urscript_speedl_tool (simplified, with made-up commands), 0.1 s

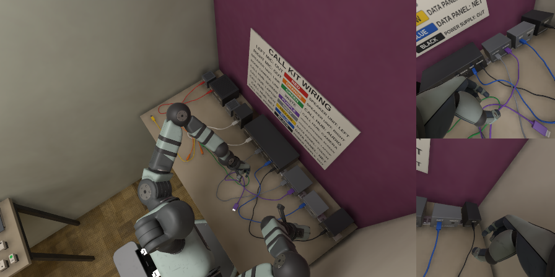R 264 1203 136, 6 97 22, 98 -1 -21, 17, tips 12 19 104, 13 60 105, 6 37 63, -8 34 56. L 53 1274 374, -4 88 -47, -76 -33 -56, 20, tips 13 -17 104, 13 -62 105, 6 -37 62, -9 -34 55. Base. Camera 1411, -8 91 42, 100 9 0

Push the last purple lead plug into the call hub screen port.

right: speedl(in_tool([0.000, 0.000, 0.000, 0.00, 0.00, 0.00]), a=5)
right: rq_move(202)
right: set_thumb([0.000, 0.000, 0.000])
right: set_index([0.000, 0.000, 0.000])
right: set_middle([0.000, 0.000, 0.000])
right: set_ring([0.000, 0.000, 0.000])
left: speedl(in_tool([0.041, 0.031, 0.097, -0.32, -0.20, 1.13]), a=5)
left: rq_move(191)
left: set_thumb([0.000, 0.000, 0.000])
left: set_index([0.000, 0.000, 0.000])
left: set_middle([0.000, 0.000, 0.000])
left: set_ring([0.000, 0.000, 0.000])
set_base([0.000, 0.000, 0.00])
